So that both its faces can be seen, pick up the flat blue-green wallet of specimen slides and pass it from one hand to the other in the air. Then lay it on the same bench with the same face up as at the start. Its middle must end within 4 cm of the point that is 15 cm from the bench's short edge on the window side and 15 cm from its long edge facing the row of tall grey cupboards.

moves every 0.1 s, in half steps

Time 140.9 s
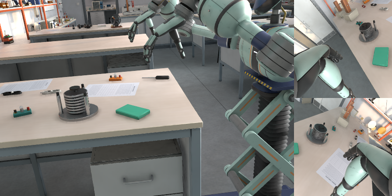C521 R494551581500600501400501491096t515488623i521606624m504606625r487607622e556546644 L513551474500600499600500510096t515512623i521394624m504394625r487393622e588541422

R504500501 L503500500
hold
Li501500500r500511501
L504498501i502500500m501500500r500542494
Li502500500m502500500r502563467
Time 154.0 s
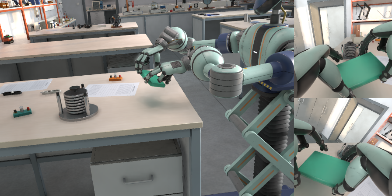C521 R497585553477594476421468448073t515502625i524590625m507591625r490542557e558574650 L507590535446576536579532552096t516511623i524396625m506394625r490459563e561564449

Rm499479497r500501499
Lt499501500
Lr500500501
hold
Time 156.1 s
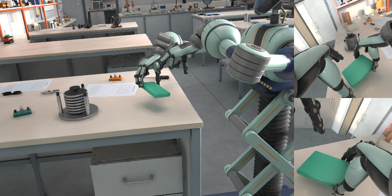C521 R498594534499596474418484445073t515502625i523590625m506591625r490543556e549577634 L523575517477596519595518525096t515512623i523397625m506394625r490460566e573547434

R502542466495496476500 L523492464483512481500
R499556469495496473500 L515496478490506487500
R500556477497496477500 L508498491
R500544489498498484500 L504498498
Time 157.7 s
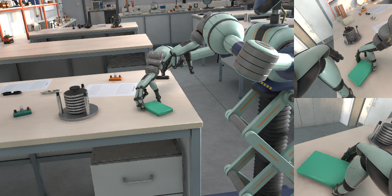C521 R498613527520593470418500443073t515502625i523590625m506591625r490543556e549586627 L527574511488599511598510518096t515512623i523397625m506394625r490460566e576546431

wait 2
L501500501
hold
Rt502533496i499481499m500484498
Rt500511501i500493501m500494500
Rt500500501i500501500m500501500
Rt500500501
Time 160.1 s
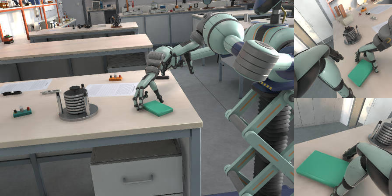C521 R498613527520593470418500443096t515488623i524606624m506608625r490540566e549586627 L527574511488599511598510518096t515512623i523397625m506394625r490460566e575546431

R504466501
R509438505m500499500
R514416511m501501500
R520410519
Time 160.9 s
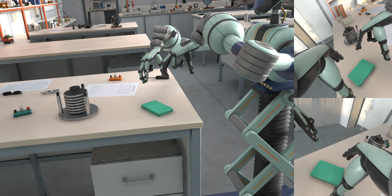C521 R506584537520593470418499443096t515488623i524606624m506606626r490540566e549572634 L527574511488599511598510518096t515512623i523397625m506394625r490460566e575546431

R533462535499498499500
R522480521
hold
hold
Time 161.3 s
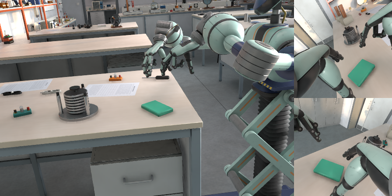C521 R509581540521593470418500443096t515488623i524606624m506606626r490540566e551571639 L527574511488599511598510518096t515512623i523397625m506394625r490460566e575546431

hold
hold
hold
hold
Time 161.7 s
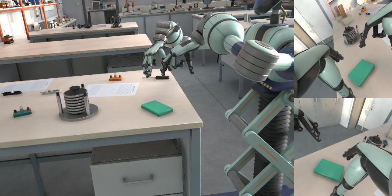C521 R509581540521593470418500443096t515488623i524606624m506606626r490540566e551571638 L527574511488599511598510518096t515512623i523397625m506394625r490460566e575546431

hold
hold
hold
hold
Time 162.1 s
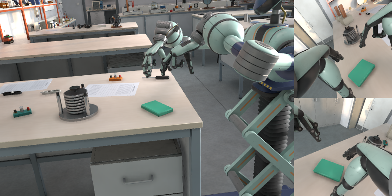C521 R509581540521593470418500443096t515488623i524606624m506606626r490540566e551571638 L527574511488599511598510518096t515512623i523397625m506394625r490460566e575546431

done
